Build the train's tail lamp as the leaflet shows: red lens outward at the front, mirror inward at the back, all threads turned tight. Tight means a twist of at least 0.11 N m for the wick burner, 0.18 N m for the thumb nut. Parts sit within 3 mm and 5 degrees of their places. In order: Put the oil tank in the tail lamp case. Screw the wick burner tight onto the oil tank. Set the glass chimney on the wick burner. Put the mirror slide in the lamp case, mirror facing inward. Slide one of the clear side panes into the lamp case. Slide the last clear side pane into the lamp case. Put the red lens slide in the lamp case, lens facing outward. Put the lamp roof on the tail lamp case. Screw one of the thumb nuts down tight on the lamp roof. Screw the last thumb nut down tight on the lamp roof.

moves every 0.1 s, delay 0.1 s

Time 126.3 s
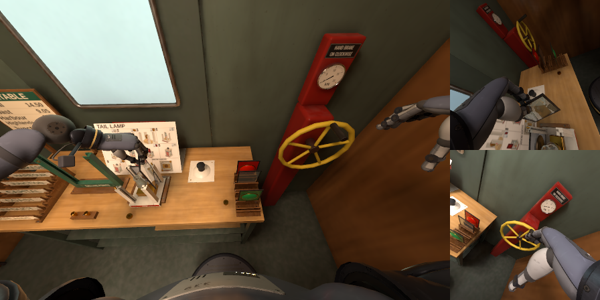C550 R596561307500600500495500600096t515488623i521606624m504606625r487607622l472604602e636568240 L419610332508600503409509459000t515460625i523447626m506446625r490458556l478458551e362563251

L447490510500516500500
L447491510500516501500
L447496510500516501500e507503525
L450503510500516501500e509502529
L466513507499512501500e509504524
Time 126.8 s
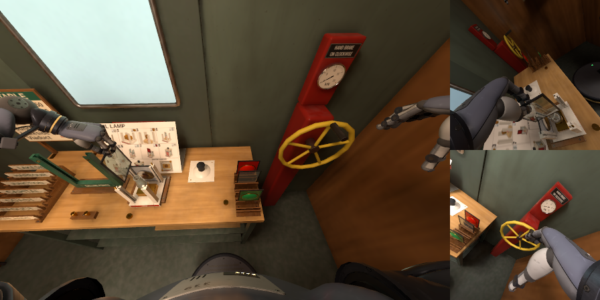C550 R596561307500600500495500600096t515488623i521606624m504606625r487607622l472604602e636568240 L390606337510600502401510487000t515460625i523447626m506446625r490458556l478458551e364564258

L484521503499507502500e507509513
L495517500e503506506
L499506499500501501500
hold
L501499500
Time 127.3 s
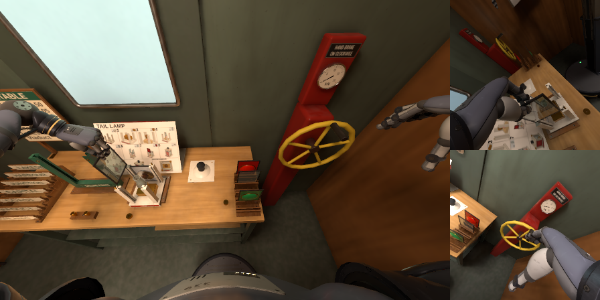C550 R596561307500600500495500600096t515488623i521606624m504606625r487607622l472604602e636568240 L383613339509600500400509497000t515460625i523447626m506446625r490458556l478458551e367566265

hold
hold
L501500501
L501500501
hold
